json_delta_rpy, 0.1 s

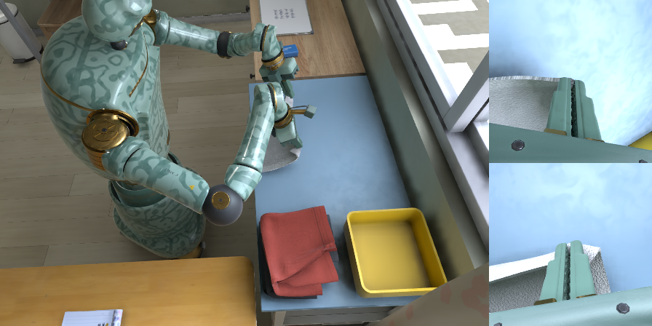R 592 -141 894, 42 -1 -91, 1 -100 2, 3. L 587 58 896, 38 -20 -90, 81 -40 43, 2. Base. Camera 466 -729 1695, -4 55 -83, 100 -3 -6

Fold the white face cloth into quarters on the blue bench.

{"right": {"position": {"x": 11.6, "y": 0.1, "z": 1.4}, "rotation": {"roll": 0.0, "pitch": -0.9, "yaw": 0.0}, "grip": 0.00}, "left": {"position": {"x": 11.9, "y": -0.3, "z": 1.5}, "rotation": {"roll": -0.3, "pitch": -0.7, "yaw": 0.0}, "grip": 0.00}}
